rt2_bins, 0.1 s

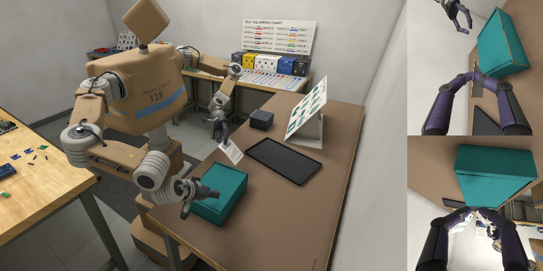R 477 -274 149, 11 74 -67, -99 8 -7, 13, tips 0 -16 146, 0 14 147. L 410 -19 165, 55 -77 -32, -46 5 -89, 0, tips 0 3 144, 0 -7 146. Base. Camera 733 -724 719, -43 71 -55, 87 49 -5

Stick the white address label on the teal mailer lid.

0 128 128 128 128 128 128 227 128 128 128 128 128 128 131 110 127 128 129 129 255 128 128 128 128 128 128 128 128 128
